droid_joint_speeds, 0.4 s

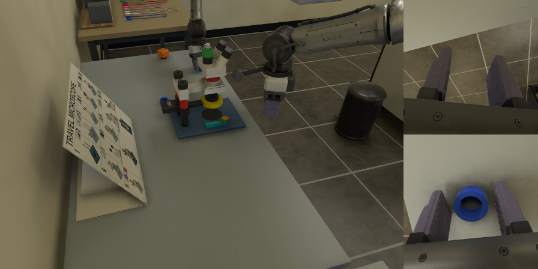R joints 57 58 -120 108 57 -31 -36, 283 -277 21, -5 30 -95, 98 17 0, 53. L joints 76 91 -108 134 66 -67 21, 280 410 233, 0 0 -100, -45 -89 0, 44. Torso joints 463. Base. Camera 645 1016 694, -21 -74 -64, -96 27 -1

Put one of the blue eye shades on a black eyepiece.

[0.00, 0.00, 0.00, 0.01, -0.01, -0.01, 0.01, 0.57, 0.00, 0.00, 0.00, 0.00, 0.00, 0.00, 0.00, 0.54, 0.000, 0.000, 0.000, 0.000]
